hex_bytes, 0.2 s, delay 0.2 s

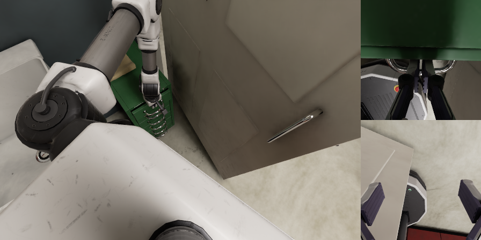R 502 658 202, 0 100 0, 80 0 -60, 96. L -142 832 427, -10 99 13, 81 0 59, 3. Camera 1421, 0 93 38, 100 0 0

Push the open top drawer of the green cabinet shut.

800800800800800800000807803802800800800EE4
